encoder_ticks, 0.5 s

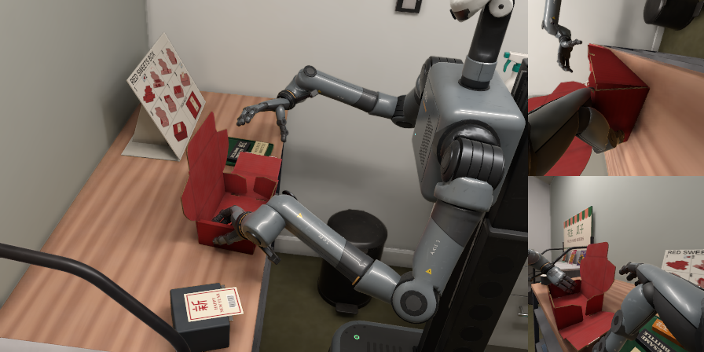R joints 0 43 8 105 108 -61 -24, 532 -251 133, 4 76 -65, 80 36 48, 96, tips 18 -20 117, 31 124 111, 6 125 112, -20 123 110. L joints 7 25 -16 111 52 -56 -87, 592 137 34, 72 -5 -69, 6 100 0, 13, tips 16 -34 122, 25 -65 124, 6 -63 124, -14 -61 121. Torso joints 661. Base. Camera 388 1146 931, 8 -82 -56, -99 -14 6
2050,2533,2144,3242,3277,1352,1771,96,18,-20,117,31,124,111,6,125,112,-20,123,110,2128,2337,1862,3306,2637,1408,1056,13,16,-34,122,25,-65,124,6,-63,124,-14,-61,121,661,0,0,2048

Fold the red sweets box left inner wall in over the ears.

2066,2540,2066,3252,3235,1462,2041,96,17,-31,111,31,125,111,6,126,112,-20,125,109,2127,2334,1861,3301,2627,1411,1061,0,18,-44,119,25,-59,123,6,-58,122,-14,-58,120,660,0,0,2048
